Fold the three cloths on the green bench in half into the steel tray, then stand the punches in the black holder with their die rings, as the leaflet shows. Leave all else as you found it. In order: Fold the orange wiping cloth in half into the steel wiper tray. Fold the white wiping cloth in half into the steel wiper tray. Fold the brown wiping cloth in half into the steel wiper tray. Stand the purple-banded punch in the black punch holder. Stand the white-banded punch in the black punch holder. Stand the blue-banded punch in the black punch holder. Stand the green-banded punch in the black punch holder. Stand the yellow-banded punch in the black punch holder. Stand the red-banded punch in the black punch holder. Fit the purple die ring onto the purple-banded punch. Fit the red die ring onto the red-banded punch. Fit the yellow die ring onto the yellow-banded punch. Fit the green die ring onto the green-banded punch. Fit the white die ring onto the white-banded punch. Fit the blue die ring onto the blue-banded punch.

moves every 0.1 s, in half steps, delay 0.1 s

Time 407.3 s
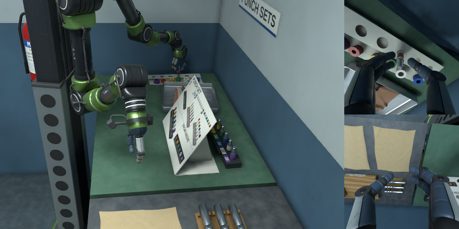C531 R479660463500600500471500596034t500474646i512525647m488525647e427653533 L521723764500600500582500558025t500521646i512479646m488478646e464638685

Lt500495500i500504500m500504500
Lt500495500i500504500m500504500
Lt500495500i500504500m500504500
Lt500495500i500504500m500504500
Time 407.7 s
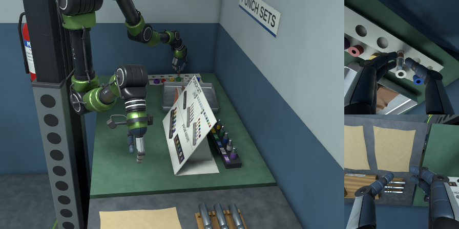C531 R479660463500600500471500596034t500474646i512525647m488525647e427653533 L521723764500600500582500558014t500515646i512484646m488483646e464639685

Lt500495500i500504500m500504500
Lt500499500i500505500m500504500
Li500499500m500504501
Lm500504500
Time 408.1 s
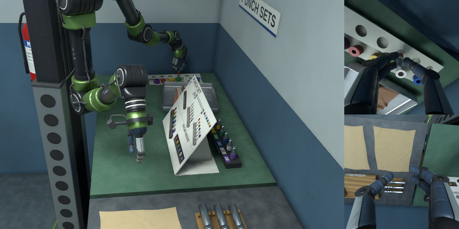C531 R479660463500600500471500596034t500474646i512525647m488525647e427653533 L521723764500600500582500558008t500512646i512486647m488487646e464639685

Lt500498499i500501499m500501500
Lt500493497i500506498m500503498
Lt500489495i500509497m500506497
Lm500507497
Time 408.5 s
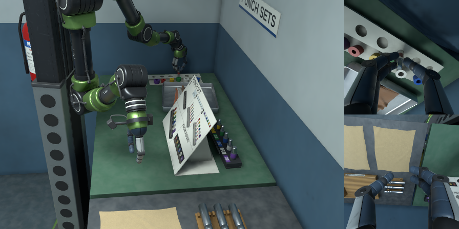C531 R479660463500600500471500596034t500474646i512525647m488525647e427653533 L521723764500600500582500558006t500511645i512486646m488488647e464639685

Li500509497
hold
hold
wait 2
L498492499
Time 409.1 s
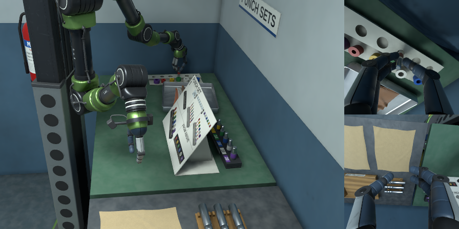C531 R479660463500600500471500596034t500474646i512525647m488525647e427653533 L521723764500600500582500558005t500510645i512487646m488489646e464639685

L498486499502500501500
L496482498
L497478496
L499476497
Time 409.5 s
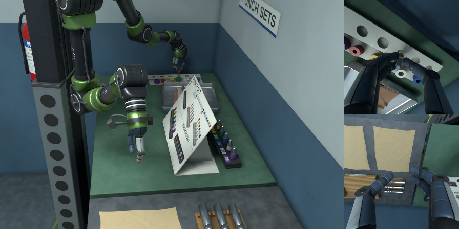C531 R479660463500600500471500596034t500474646i512525647m488525647e427653533 L521722765500600500582500558005t500510645i512487646m488489646e463639684

L499472497i500510496m500507497
L498472499t500490496i500511496m500508497
L497472496t500488495i500512495m500509496
L497474496
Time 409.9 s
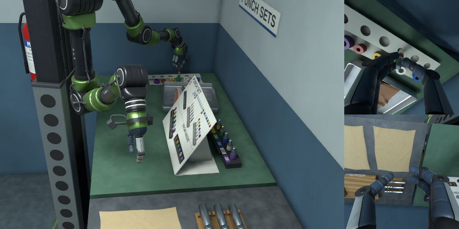C531 R479660463500600500471500596034t500474646i512525647m488525647e427653533 L521718764500600501582500557004t500510645i512487646m488490646e463640683

L497474496i500512495
L499476497
L499480497
L499486497
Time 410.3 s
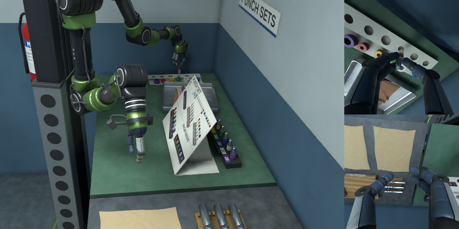C531 R479660463500600500471500596034t500474646i512525647m488525647e427653533 L521714764500600500582500558004t500510645i512487646m488490646e462641682

hold
hold
hold
L502484487501504498500
